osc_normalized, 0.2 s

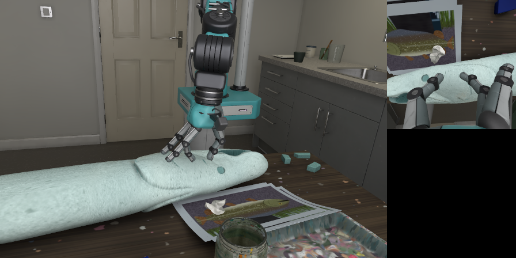R 621 -231 160, 0 -6 -100, 10 -99 6, 28, tips 0 -22 122, 19 84 110, 0 21 123, -19 84 110. Camera 1208 -435 455, -89 28 -35, 28 96 5

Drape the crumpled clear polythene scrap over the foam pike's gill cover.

[0.067, 0.119, -0.157, -0.001, 0.011, 0.340, 0.47, 0.000, 0.000, 0.000, 0.000, 0.000, 0.000, 0.000, 0.000, 0.000, 0.000, 0.000, 0.000]
